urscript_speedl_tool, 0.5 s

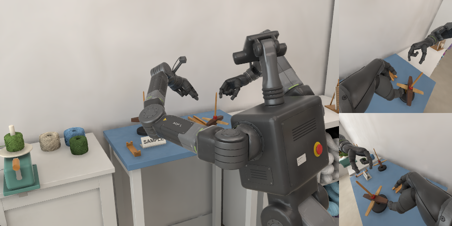R 260 482 1625, -43 67 -60, -80 1 59, 28, tips 15 17 125, 15 77 125, 6 43 74, -10 40 66, -21 39 60. L 103 445 1532, 68 73 -5, -6 -1 -100, 28, tips 15 -17 125, 15 -77 125, 7 -43 74, -10 -40 66, -21 -39 59. Base. Camera 638, -1 32 95, 100 4 0

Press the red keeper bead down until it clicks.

halt
